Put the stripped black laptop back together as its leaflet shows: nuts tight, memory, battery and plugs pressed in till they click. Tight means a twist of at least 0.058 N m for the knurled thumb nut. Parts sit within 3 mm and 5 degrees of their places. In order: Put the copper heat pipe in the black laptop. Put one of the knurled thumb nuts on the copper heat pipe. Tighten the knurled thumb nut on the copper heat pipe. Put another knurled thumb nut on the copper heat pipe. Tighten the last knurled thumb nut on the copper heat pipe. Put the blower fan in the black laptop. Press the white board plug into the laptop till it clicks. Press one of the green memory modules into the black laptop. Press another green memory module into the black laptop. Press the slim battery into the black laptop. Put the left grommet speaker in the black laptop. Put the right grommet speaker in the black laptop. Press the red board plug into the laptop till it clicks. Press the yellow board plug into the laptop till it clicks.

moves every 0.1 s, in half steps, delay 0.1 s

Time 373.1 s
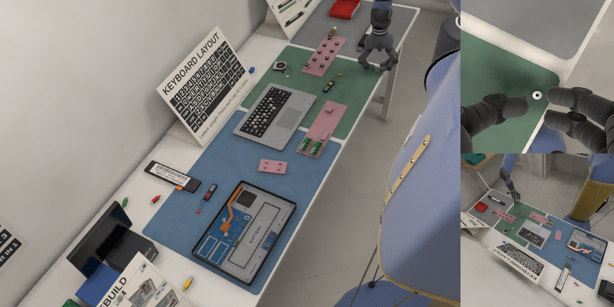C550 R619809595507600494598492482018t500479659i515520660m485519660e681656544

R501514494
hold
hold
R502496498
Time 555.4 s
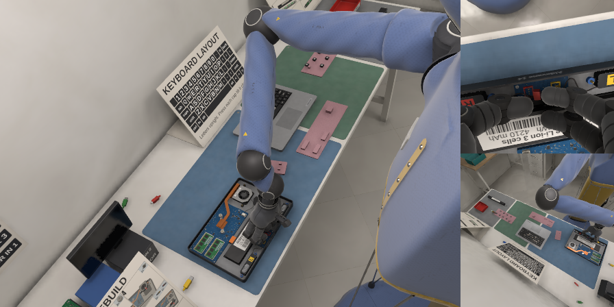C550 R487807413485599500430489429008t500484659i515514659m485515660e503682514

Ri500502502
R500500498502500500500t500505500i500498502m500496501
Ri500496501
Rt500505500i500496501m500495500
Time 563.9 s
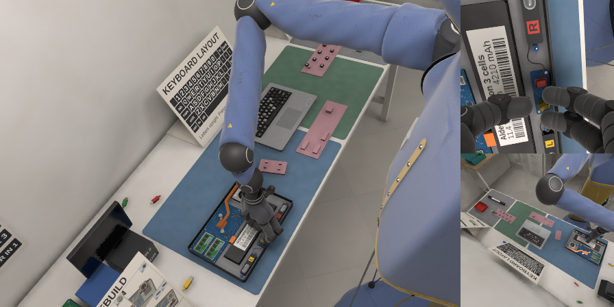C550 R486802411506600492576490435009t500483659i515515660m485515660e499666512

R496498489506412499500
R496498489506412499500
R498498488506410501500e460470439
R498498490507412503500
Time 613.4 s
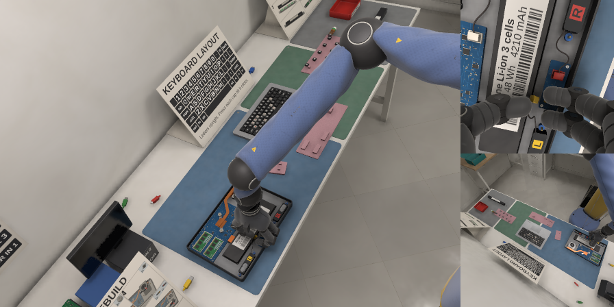C550 R481806407500600500591500459011t500482659i515516660m485516660e561659450

R503492497
R500488497
R499486499
hold
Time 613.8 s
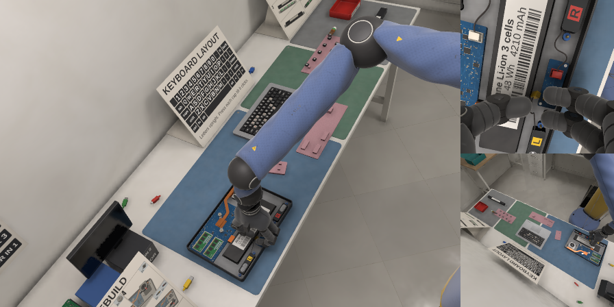C550 R481804407500600500591500459011t500482659i515516660m485516660e562658450

hold
R501498499
hold
hold
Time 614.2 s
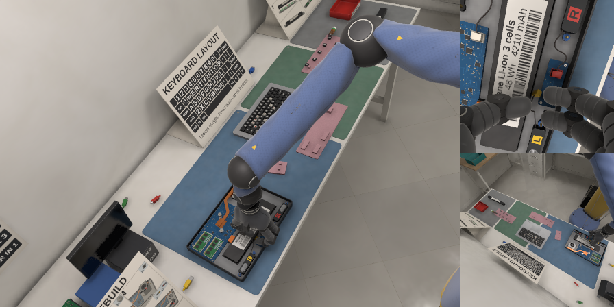C550 R481804407500600500591500459011t500482659i515516660m485516660e562658450

hold
R501498499503486500500t500499500i500502500m500502500
R500498500504470501500e496504496
R499498499507454502500e500506497
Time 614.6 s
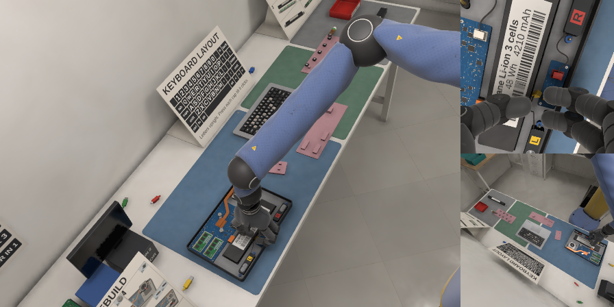C550 R481803408500600502595501470013t500482659i515517660m485517660e561657450

R500502500507440502500e496512496
R500500500508430503500e507528507
R500500500510424504500e522538520
R501500501510424507500e519522520
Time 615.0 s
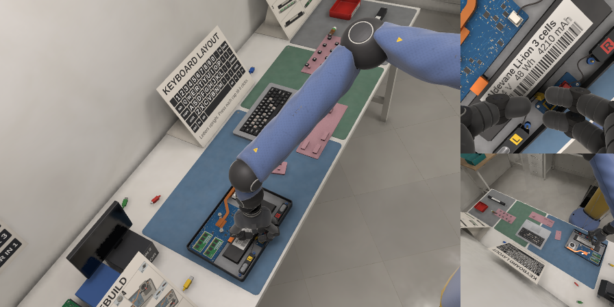C550 R480804408496600506598503522014t500481659i515518660m485517660e563662452

R500500503510424507500
R500500503508422509500e518494521
R499498501506424509500e532504533
R503502503503430509500
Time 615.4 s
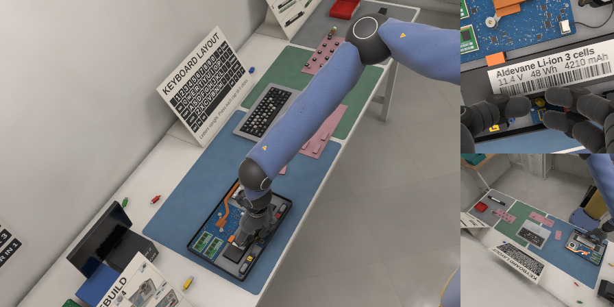C550 R480804409486599506569505572014t500481659i515518660m485517660e567661457

R501500501503438509500
R501500501501454507500
R500498500499468504500
R500498497499484501500
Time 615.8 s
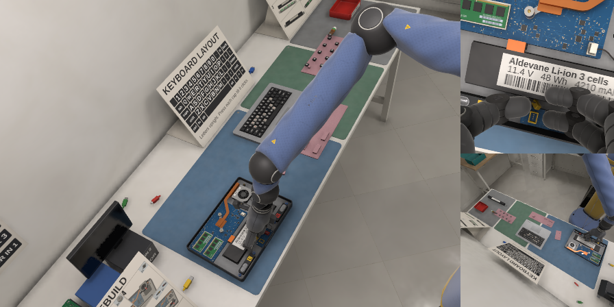C550 R480805409480598500537507593014t500481659i515518660m485517660e570656460

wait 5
R500498497
hold
hold
R500506497500498503500
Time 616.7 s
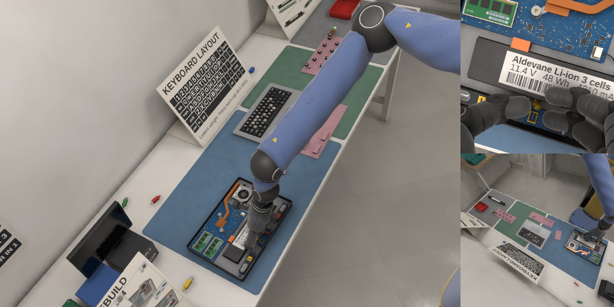C550 R480805409479598500536508593014t500481659i515518660m485517660e570656460

R500512497
R500512500
R500508500
R500504497
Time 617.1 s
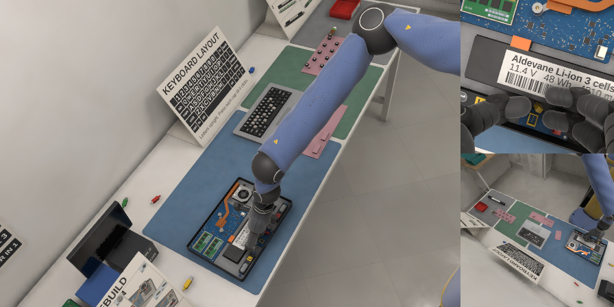C550 R480808409478598500535508593014t500481659i515518660m485517660e570658460

R500500497
hold
hold
R501500499
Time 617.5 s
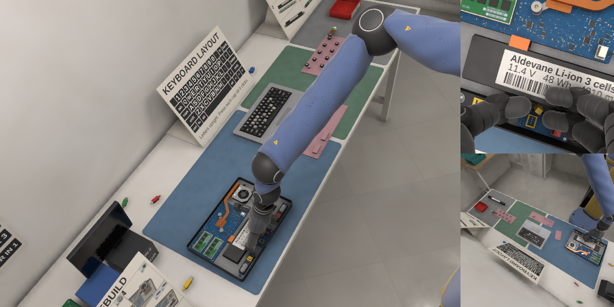C550 R480808409478598500535508593013t500481659i515518660m485517660e570658460

R503500500
Rm500501501
R503498500
hold
hold
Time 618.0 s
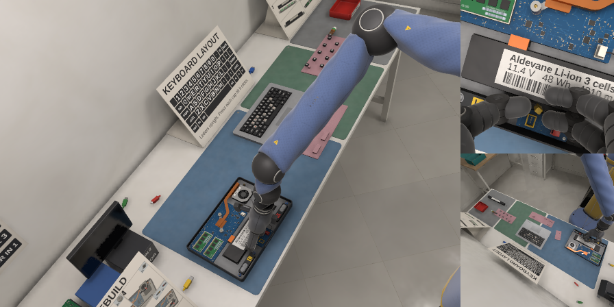C550 R480808410478598500535508593013t500481659i515517660m485517660e571658460

Rt500505500i500496500m500497501
Ri500495500m500496500
R503500497t500505499i500495500m500495500
R503500497t500504500i500495500m500495500
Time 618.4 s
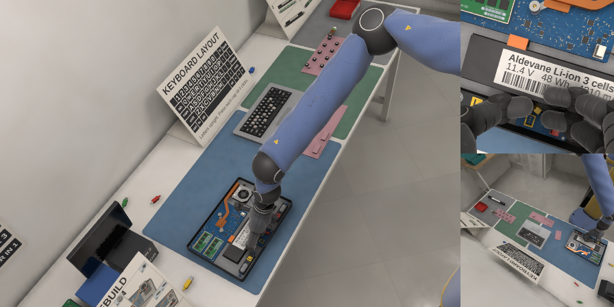C550 R480808410478598500535508593006t500485659i515514660m485514660e571658461

Rt500504500i500495500m500495500
Ri500495500m500495500
Rt500499500i500495500m500499500
Ri500495500
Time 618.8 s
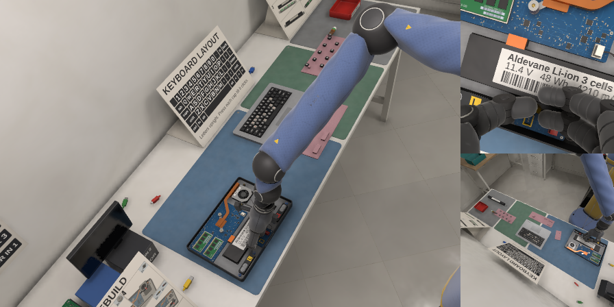C550 R480808410478598500535508593000t500488659i515509660m485512661e571658461

Ri500495500m500500499
Rt500502499i500500499m500498499
Rt500504498i500500499m500496499
hold
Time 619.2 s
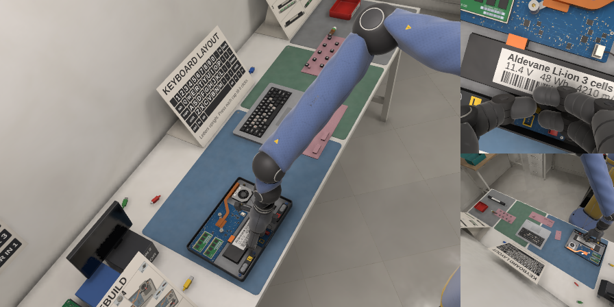C550 R480808410479598500535508593000t500488659i515504660m485512660e571658461

hold
hold
hold
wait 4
R501498496
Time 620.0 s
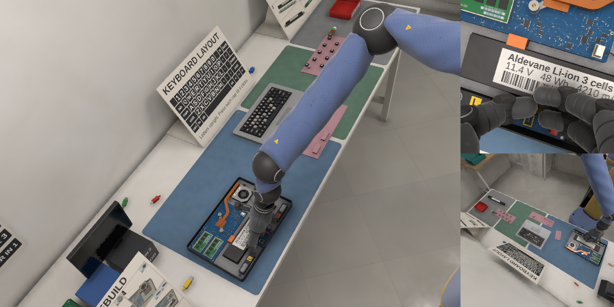C550 R480808410479598500535508593000t500488659i515505659m485512660e571658461

R501496496
R501494496
R501492496
hold
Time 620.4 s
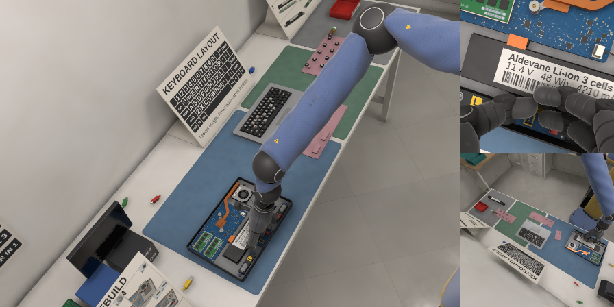C550 R480807410478598500535508593000t500489659i515505659m485512661e571658461

hold
Rt500502499m500497498
hold
hold
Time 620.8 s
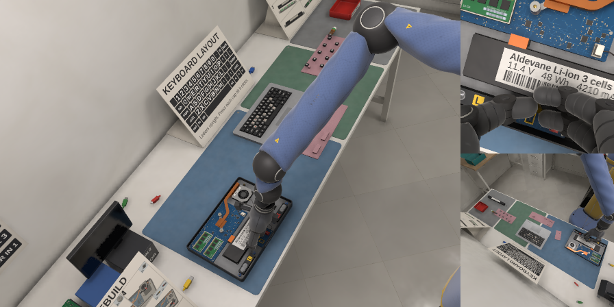C550 R481807410478598500535508593000t500489659i515505659m485512661e571658461

R497498497504504499500e493510493
R497500494509506497500e486518486
R499500493510506496500e488526484
R496498493510506496500
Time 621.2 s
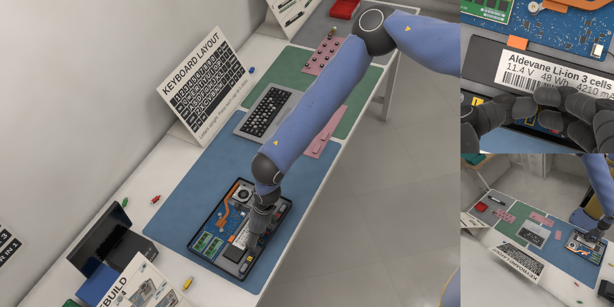C550 R480807410480598504538504593000t500489659i515505659m485512661e569660459

R499500493511506495500e476512473
R502504493511506495500
R502500493510504496500
R502498493506502497500
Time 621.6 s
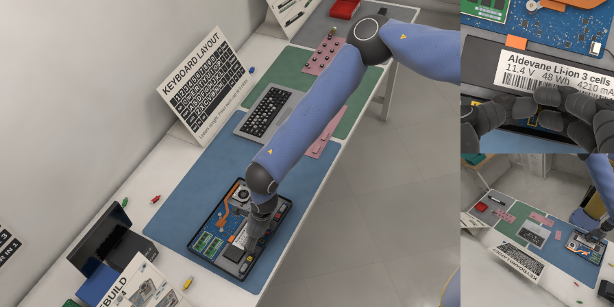C550 R480807409483598511541497591000t500489659i515505659m485512661e566662455

R504498496504502499500e496514493
R506498494e503522500
R506498494501500499500e507522504
R504498496e508522506
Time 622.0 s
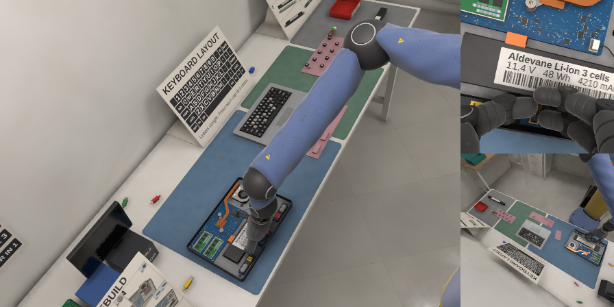C550 R481807408484598514542493590000t500489659i515505659m485512661e565663453

Re506518503
hold
hold
hold
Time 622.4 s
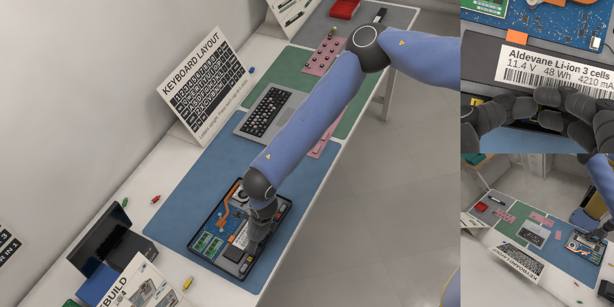C550 R481807408485598514542493590000t500489659i515505659m485512661e566666454

R501498496500498500500
R503498494500494500500
R504498493500492500500
R506498492500494500500
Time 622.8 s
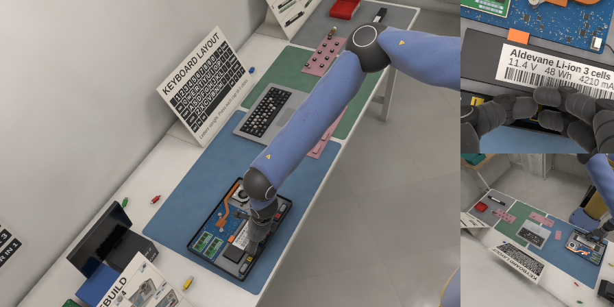C550 R481807407484598514539493592000t500489659i515505659m485512661e566666454

R507498493500496500500
R506498494500496500500m500496499
R504500496t500502499
R506500494
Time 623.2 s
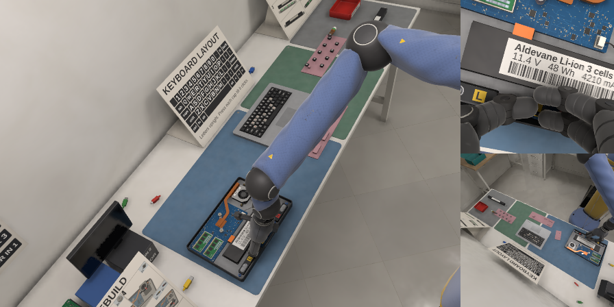C550 R482807406484598513536493593000t500489658i515505659m485512661e566665455

R506498494
R504498493m500496498
R503500494
hold
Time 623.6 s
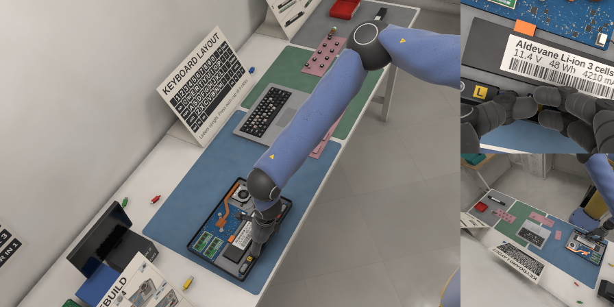C550 R483807406484598513536493593000t500489658i515505659m485512661e567665455

hold
hold
hold
R503500497t500503499
R503502497
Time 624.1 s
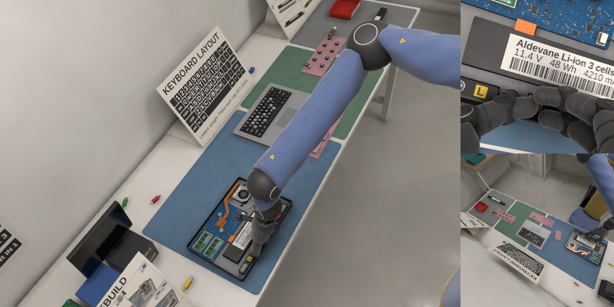C550 R483807406484598513536493593000t500489658i515505659m485512661e567665455

hold
R501504499
hold
hold
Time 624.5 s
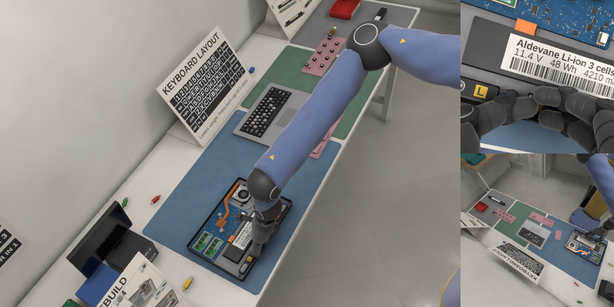C550 R483807406484598513536493593000t500489658i515505659m485513661e567665455

R503502497
R503500497t500500499i500502500m500497499
Rt500497500i500507501m500500499
Rt500494500i500510501m500503499
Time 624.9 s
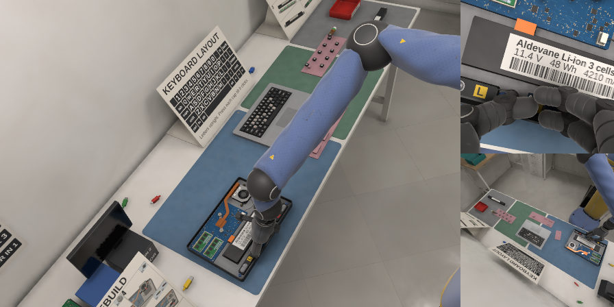C550 R483807406484598513536493593000t500489658i515507659m485512661e567665455

Rt500494501
Rt500494501m500504500
R503496497t500495501
R501494499m500503501
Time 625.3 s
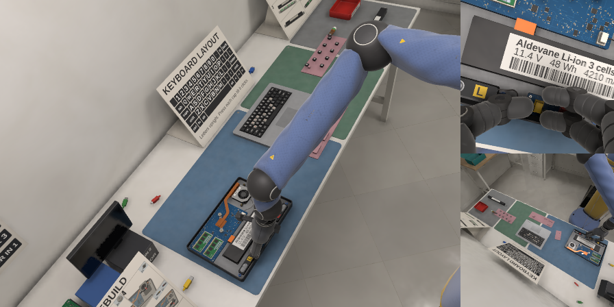C550 R483807406484598513536493593010t500483658i515515660m485515659e567665455

R500492500499500496500
R499490499493502490500t500501500
R497490500492504486500
R497494503490504484500t500502500m500499500
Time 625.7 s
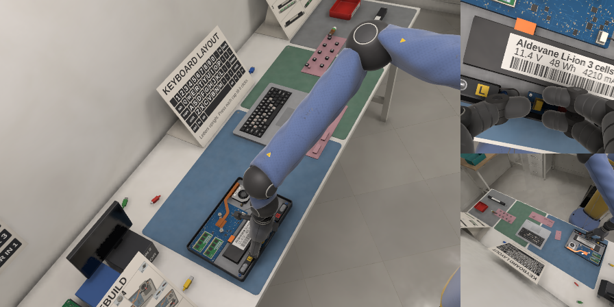C550 R483806406491599510537494593011t500482659i515515660m485517660e566665454

R497496500489504483500
R497496500490504484500
R497496500494502491500
hold
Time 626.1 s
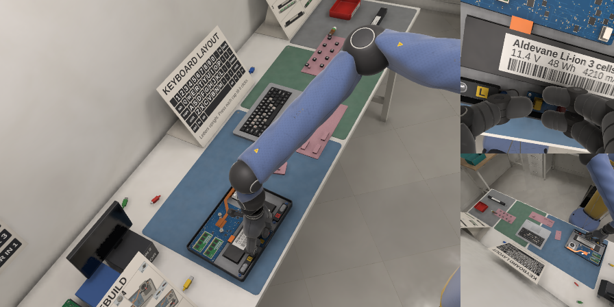C550 R483806406501600503539497592010t500483659i515515660m485516660e564666452

R501496499
hold
hold
hold
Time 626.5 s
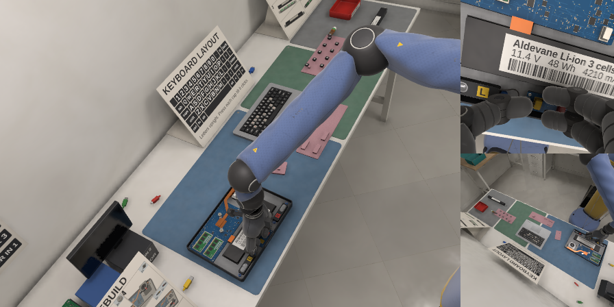C550 R483805406501600503539497592010t500483659i515515660m485516660e564666452

R503500500t500505500i500495500m500495500
hold
R503500500i500495500m500495500
R501500499t500504500i500494500m500495500
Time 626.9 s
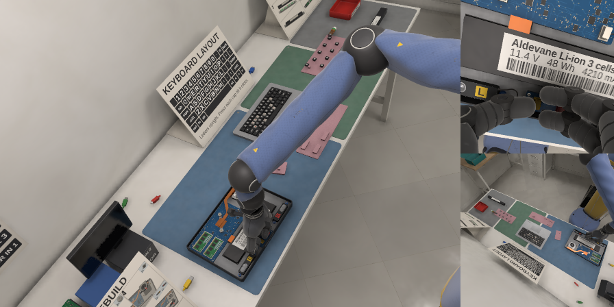C550 R483806406501600503539497592001t500488659i515511660m485511660e564666452

R501500499t500504500m500495500
Rt500501500i500499500m500499500
R500500500t500503498i500496498m500496498
R500502497t500509494i500491495m500492495
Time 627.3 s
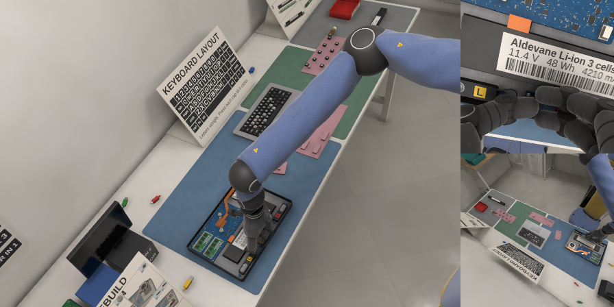C550 R483806407501600503539497592000t500490658i515507660m485508660e564666452

R500502497t500515490i500487492m500487493
Rm500489494
R501500499t500506497i500496497m500495498
Rt500501500i500499500m500499500
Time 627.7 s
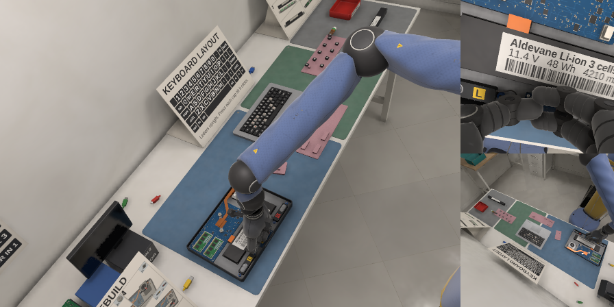C550 R483807406501600503539497592000t500495656i515503658m485504658e564667452

Rt500499501i500501501m500501501
Rt500497501i500503501m500502501
Rm500502501
Ri500501500
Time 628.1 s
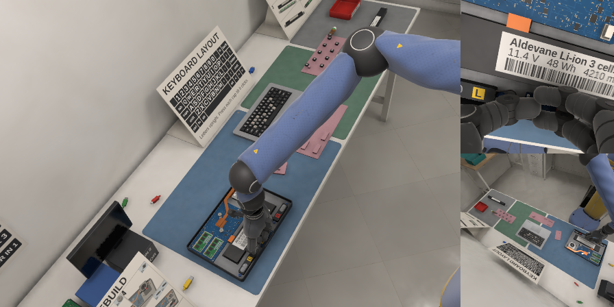C550 R483807406501600503539497592000t500492657i515506660m485506659e564667452

hold
Rt500504498i500497498m500497498
Rt500510494i500491495m500492495
Rt500515490i500487492m500487492
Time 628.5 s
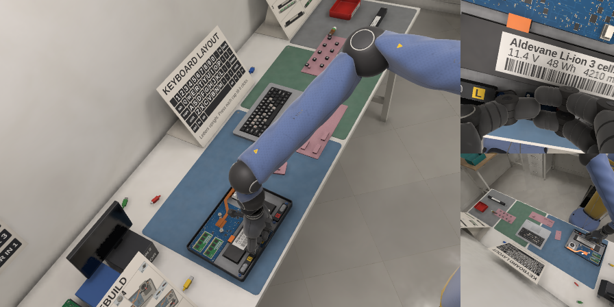C550 R483807406501600503539497592000t500493657i515506659m485505659e564667452

R500498500501508499500t500510493i500491495m500492495
R500500500501516499500t500503498i500497499m500497499
R500502497500512500500t500499500i500501500m500500501
Rt500497501i500502501m500502501
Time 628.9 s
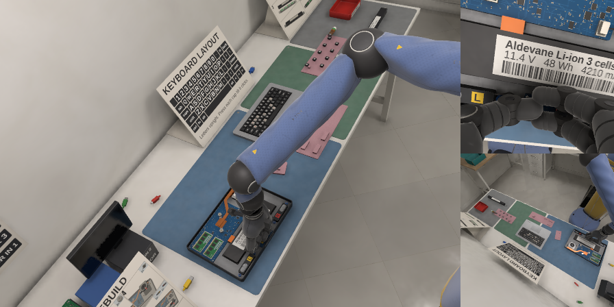C550 R483807407502600503546496589000t500494656i515504659m485504658e564668451

R501502499t500499500i500501500m500501500
R501504499t500508496i500494497m500495497
R501504499t500514491i500487493m500489494
R501506499m500489494
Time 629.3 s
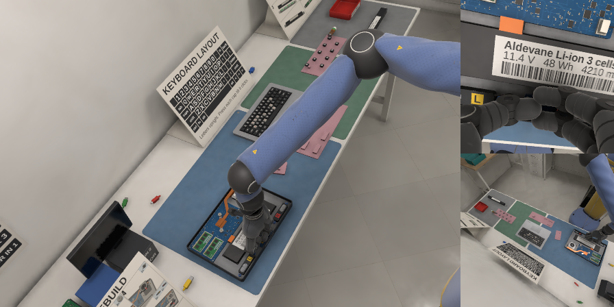C550 R483808407502600503546496589000t500495655i515504658m485504657e564668451

R501508499t500513492i500488493m500489494
R501510499t500512493i500489494
R501512499m500490495
R501514499
R501514499
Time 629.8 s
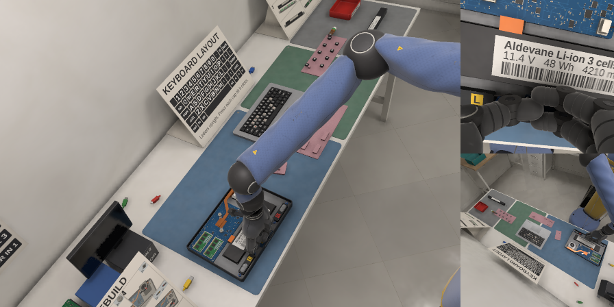C550 R483808407502600503546496589000t500495655i515503658m485503656e564669451

R501516499
hold
R503518500
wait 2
R501512499500502500500
R503508497
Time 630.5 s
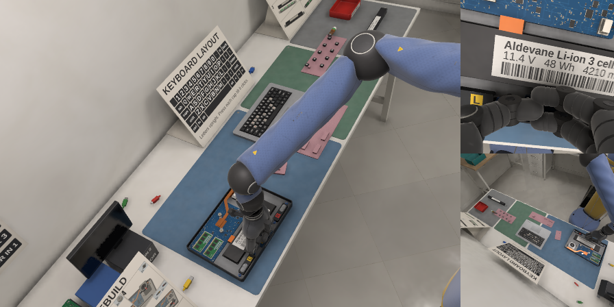C550 R483808407502600503546496589000t500495655i515502658m485503656e564669451

R503502497
R501498499
R503496497
R503492497
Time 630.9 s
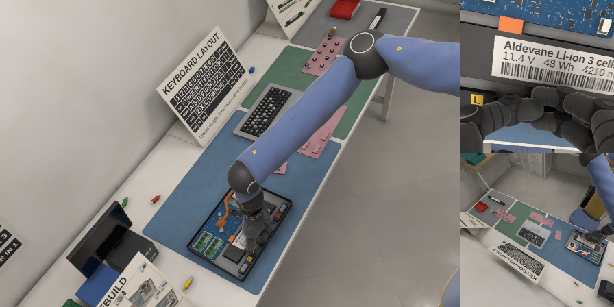C550 R483808407502600503546497588000t500495655i515503658m485503657e564669451

Rt500512492m500490494
Rt500502500i500499499m500499500
hold
hold
Rt500503498
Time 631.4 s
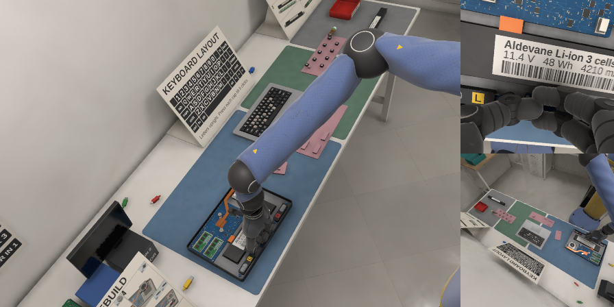C550 R483807407502600503547497588000t500495657i515504659m485504659e564668452

hold
Rt500502499
R500496497503498503500t500500499i500499499m500499499
R499490496508492506500t500495500i500505500m500505500
R499486496513490507500t500489502i500511501m500511501
R499486493513490510500t500488502i500512501m500512501
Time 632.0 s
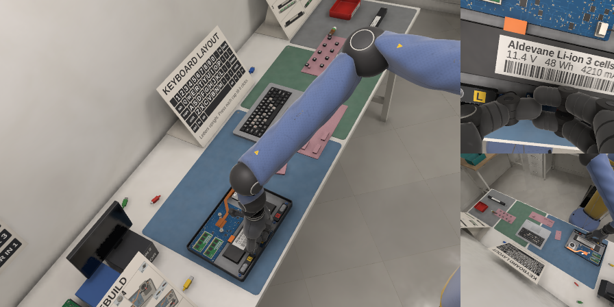C550 R483806406498600508543493590000t500490657i515508659m485508659e563666451

R500490494508492509500m500509501
R500494497504496504500m500504501
Rt500499500i500501500
Rm500499500
